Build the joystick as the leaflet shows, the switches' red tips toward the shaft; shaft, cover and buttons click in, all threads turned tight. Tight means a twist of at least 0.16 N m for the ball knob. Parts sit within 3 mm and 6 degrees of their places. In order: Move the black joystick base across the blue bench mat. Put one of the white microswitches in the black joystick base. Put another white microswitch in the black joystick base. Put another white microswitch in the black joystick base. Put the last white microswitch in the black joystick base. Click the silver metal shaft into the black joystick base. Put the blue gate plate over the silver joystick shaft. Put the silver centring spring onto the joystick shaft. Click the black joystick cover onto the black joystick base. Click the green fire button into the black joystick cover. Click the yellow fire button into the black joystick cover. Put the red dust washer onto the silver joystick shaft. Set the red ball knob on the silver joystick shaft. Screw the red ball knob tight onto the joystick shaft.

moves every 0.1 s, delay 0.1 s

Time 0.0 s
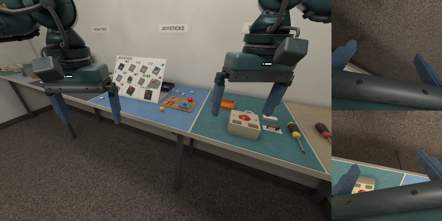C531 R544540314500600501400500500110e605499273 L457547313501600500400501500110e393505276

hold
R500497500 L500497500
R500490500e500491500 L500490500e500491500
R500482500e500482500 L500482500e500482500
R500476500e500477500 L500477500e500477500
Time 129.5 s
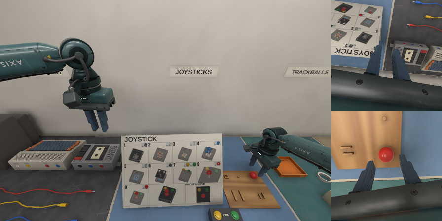C531 R609643349500600500483500598046e617565277 L450566329500600500400500508020e391516282

R501525500
R500522500
R500516500
R500508500
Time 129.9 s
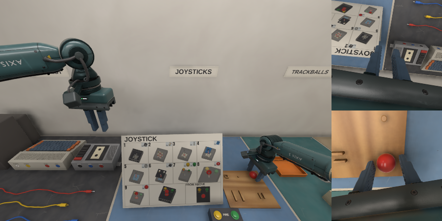C531 R609653349500600500482500598046e613570279 L450566329500600500400500509020e391516282

hold
hold
R500500499500500500485
R500500500
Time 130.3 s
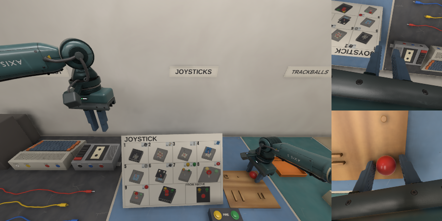C531 R609654349500600500482500598046e613570279 L450566329500600500400500509020e391516282

hold
hold
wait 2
R499491499500499500500
R497481496500496500500
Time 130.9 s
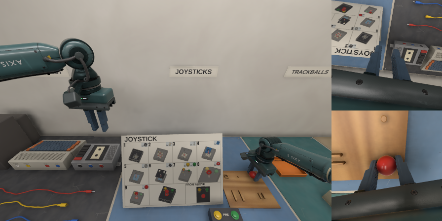C531 R609654349500600500482500598033e614570279 L450566329500600500400500509020e391516282

R488476486500486500500
R477476475500475500500
R468478465500464500500
R463481459500456500500
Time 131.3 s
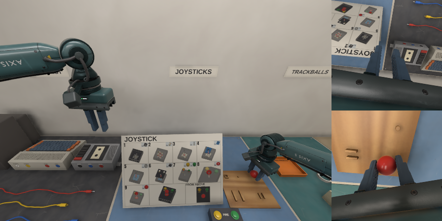C531 R604645343500600500463500593033e619566273 L450566329500600500400500508020e391516282

R460483455499453501500
R459484455499453501500
R459484455499453501500
R459484455499452500500
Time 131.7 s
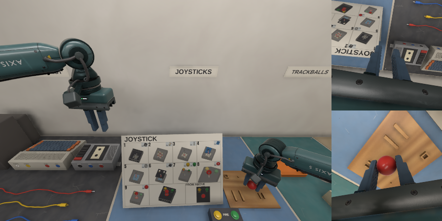C531 R585637323500600501410500543033e627560263 L450566329500600500400500508020e391516282

R459484455499452500500
R460485456499453501500e502494499
R463487459500457501500
R466490463500461501500
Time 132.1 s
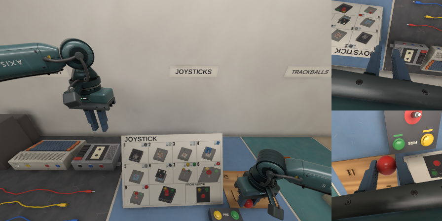C531 R569630304501600501403501476033e628558262 L450566329500600500400500508020e391516282

R472497469499468500500
R479504477499476500500
R488510486499486501500
R495512494500494501500
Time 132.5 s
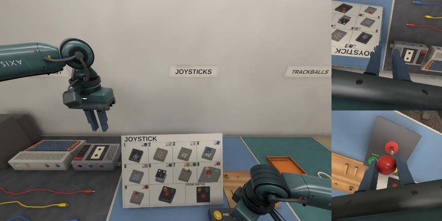C531 R558630292501600501422501438033e626560265 L450566329500600500400500509020e392516282

R499508498
R500503500
hold
hold
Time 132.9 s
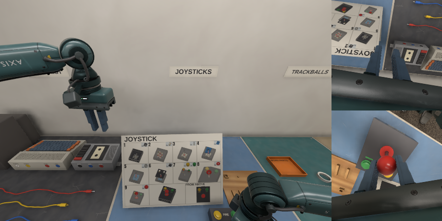C531 R557633291500600501424500436033e626561265 L450566329500600500400500509020e391516282

R499505501
R499509501499500500500
R500510501
R500509500
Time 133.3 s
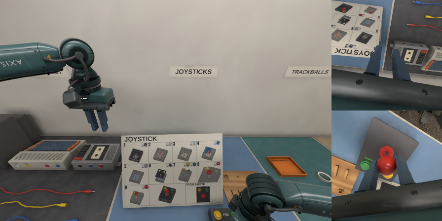C531 R557635292500600500424500436033e625563265 L450566329500600500400500509020e391516282

hold
R500502500
hold
hold
R500501500500524499500
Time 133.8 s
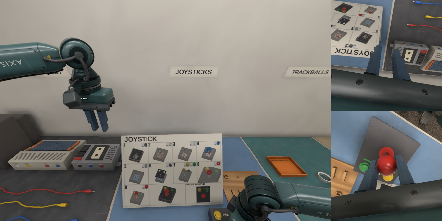C531 R557637292500600500424500435033e625563265 L450566329500600500400500508020e391516282

R500501500500548499500
R500501501500559499500
R500502501500560499500
R500502501500560499500
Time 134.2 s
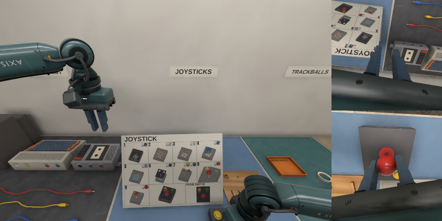C531 R557637292500600500400500495033e625566264 L450566329500600500400500508020e391516282

R500502501500559500500e500503497
R500502501500559500500
R500503501500560499500
R500503501500560499500
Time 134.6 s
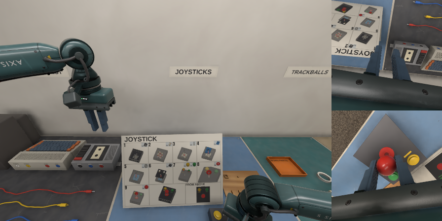C531 R557637292500600500424500564033e625567263 L450566329500600500400500509020e391516282

R500503501500559500500
R500503501500559500500
R500503502500559499500
R500503502500559499500
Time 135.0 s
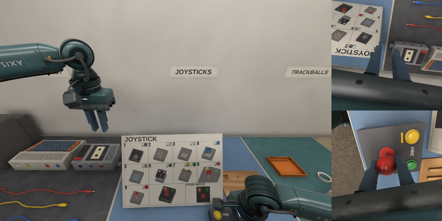C531 R557637292500600500510500599033e624571261 L450566329500600500400500509020e391516282

R500503502500560499500e500504498
R500503502500560500500
R500503502500560499500
R501503501501559499500
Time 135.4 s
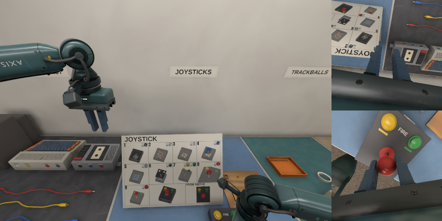C531 R557637292500600499576501565033e624572260 L450566329500600500400500508020e391516282

R501503501501559499500
R501503501500559499500
R501503501499559499500
R501503501500560499500
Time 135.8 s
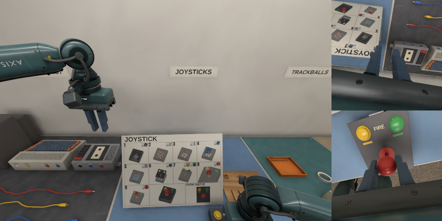C531 R557637292500600500597500476033e624576257 L450566329500600500400500508020e392516282

R500503501500560499500
R500503501500559499500e497507497
R500503501499559499500
R500503501499559499500
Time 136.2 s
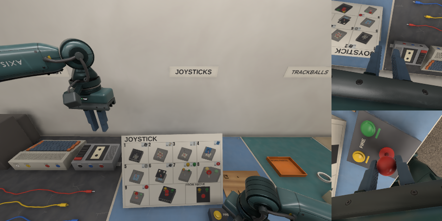C531 R557637292500600500554500416033e623578256 L450566329500600500400500509020e391516282

R500503501500555499500
R500503501500536500500
R500503501500514500500
R500503501500503500500
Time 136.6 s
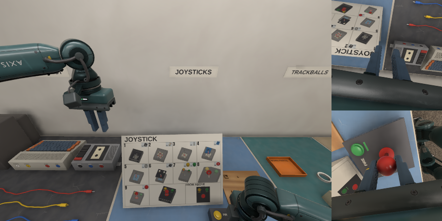C531 R557638292500600500485500401033e622582254 L450566329500600500400500509020e391516282

hold
R500503501500496500508
R500501501500477500500
R500500500500456501500
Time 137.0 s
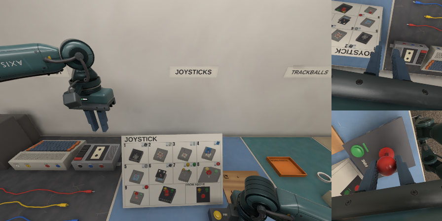C531 R557638292501600500488500401038e622581254 L450566329500600500400500509020e391516282

R501498500500445501500
R501499499501443501500
R501500500501443500500e504489506
R500500500500443500500
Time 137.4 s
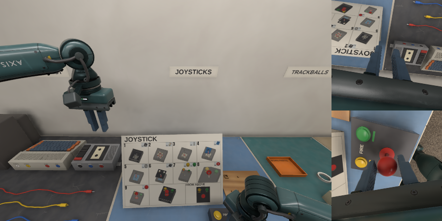C531 R557638291500600500562500421041e623577256 L450566329500600500400500508020e391516282

R500499500500442501500
R500500499500443501500
R501500499500443501500
R501500500500443501500
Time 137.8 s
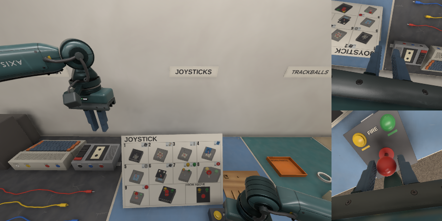C531 R557637291500600500599500483041e624575258 L450566329500600500400500508020e391516282

R500500501500442501500
R499500500501443501500
R500500500501443501500
R500500500500443500500
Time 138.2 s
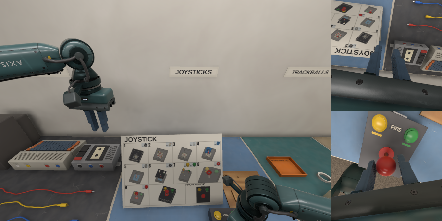C531 R557637292500600500578500562041e624572259 L450566329500600500400500509020e391516282

R500500500500443500500e501492506
R500500500500443501500
R500500500500443501500
R500500500500443501500
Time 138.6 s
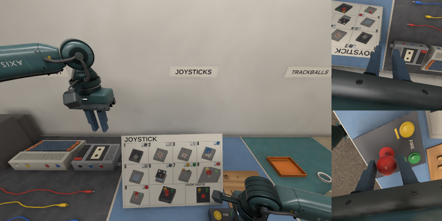C531 R557637291500600500496500600041e625569261 L450566329500600500400500509020e391516282

R500500500500443501500
R501500500500443501500
R500500500501443501500
R500500500501443501500
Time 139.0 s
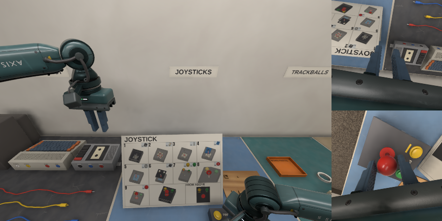C531 R557637292500600500423500563041e625567262 L450566329500600500400500509020e391516282

R500500500500443500500
R500499500500443500500e500493506
R500500500500443500500
R500500500500443501500
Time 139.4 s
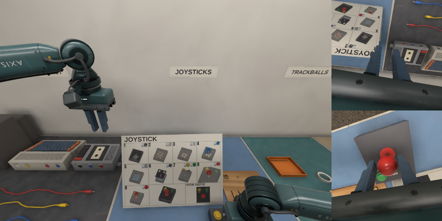C531 R557637292500600500401500485041e625564264 L450566329500600500400500508020e391516282

R500500500500443501500
R500500500500447501500
R500500500500466500500
R500500500500487500500
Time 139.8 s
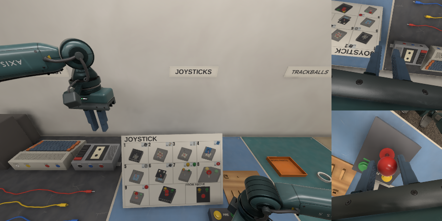C531 R557637292500600500440500420041e625563265 L450566329500600500400500508020e391516282

hold
hold
R500500500500524500489
R500501500500547499500
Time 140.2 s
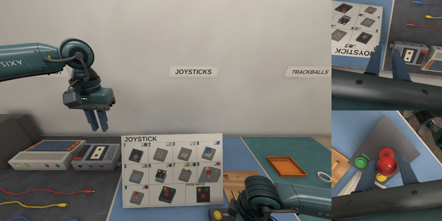C531 R557637292500600500444500417041e625563265 L450566329500600500400500509020e391516282

R500501500500556499500
R500501501500557499500e500504498
R500502501500557500500
R500502501500558499500
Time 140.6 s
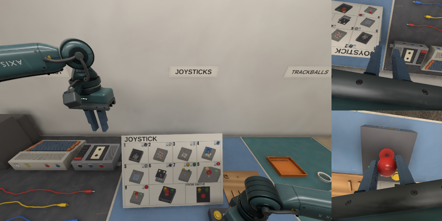C531 R557637291500600500401500487034e625565264 L450566329500600500400500509020e391516282

R500502501500557499500
R500503501500557499500
R501503501499557499500
R501503501499558499500e499504499
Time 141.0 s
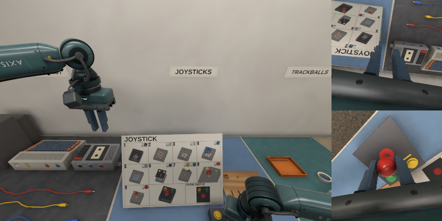C531 R557637291499600500418499557034e625567262 L450566329500600500400500509020e391516282

R501503501499558499500
R501503501499557499500
R501503501499557499500
R501503501499558499500
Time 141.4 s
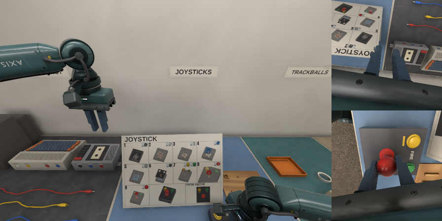C531 R557637292499600501487499599034e625569261 L450566329500600500400500509020e392516282

R501503501499557499500
R501503501499557500500
R501503500500557500500
R501503500500558499500e499505497
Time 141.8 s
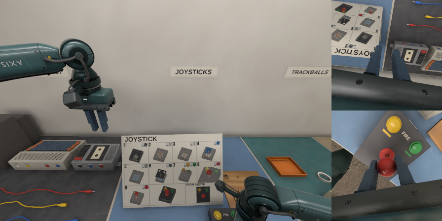C531 R557637292500600500565500576034e624572260 L450566329500600500400500508020e392516282

R501503500499558499500
R501503500499557500500
R501503500500557499500
R501503500499557499500
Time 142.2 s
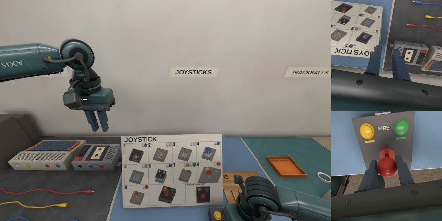C531 R557638292500600501600500491034e624576257 L450566329500600500400500509020e392516282

R501503500499557500500
R501503500499557499500
R500503500499557499500e498507497
R500503500499557499500
